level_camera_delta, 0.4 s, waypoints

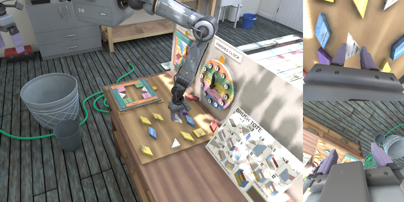R -546 399 822, 0 100 0, -91 0 41, 94. L 155 950 1013, 0 100 0, -91 0 -42, 39. Base. Camera 1034, 0 63 78, 100 -1 0

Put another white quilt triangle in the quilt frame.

R500500500 L406483616500446500489 B500500500
